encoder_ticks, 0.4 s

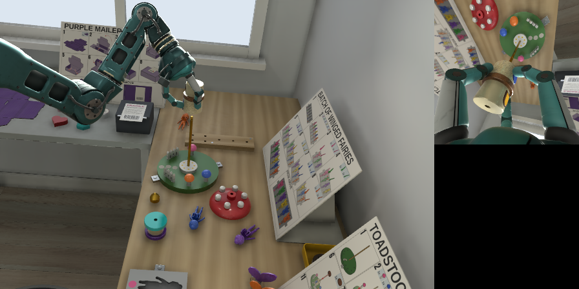R joints -35 39 96 -57 -112 -110, 556 197 267, 33 -2 -95, -44 88 -17, 46, tips 0 -36 152, 18 11 151, -32 19 152. Torso joints 680. Base. Camera 313 -700 785, 29 76 -58, 95 -29 10
1646,2495,3139,1399,779,794,46,0,-36,152,18,11,151,-32,19,152,680,0,0,2048

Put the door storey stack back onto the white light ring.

1643,2467,3116,1415,809,845,32,0,-12,144,-5,-2,137,-3,0,137,680,0,0,2048
